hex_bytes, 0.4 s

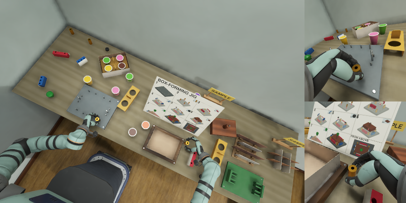R 320 933 35, -58 79 21, 33 0 94, 34, tips 13 16 104, 18 62 105, 3 63 105. L -226 916 171, 45 87 22, 35 5 -94, 14, tips 13 -25 105, 18 -51 105, 4 -52 105. Base. Camera 964, 10 95 30, 99 -11 0

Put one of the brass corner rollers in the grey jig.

800800800800800800AF98008387FF8007C17FF8007B67FE800800800800800800FFF8098A88398037A582080279D829800800800
